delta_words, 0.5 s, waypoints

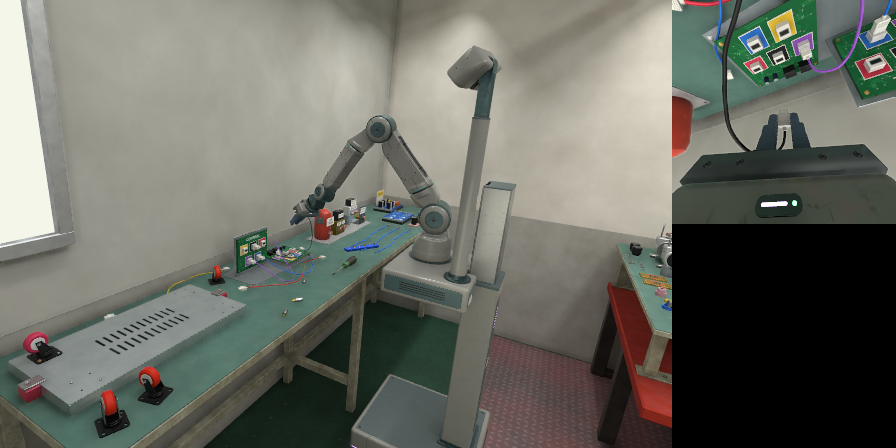R -156 482 1683, -58 70 42, -69 -14 -71, 18. Base. Camera 658, 2 28 96, 100 -6 0

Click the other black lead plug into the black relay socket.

R left 25 down 75 tipaway 7 ccw 14 tipright 5 close 18 B501500500
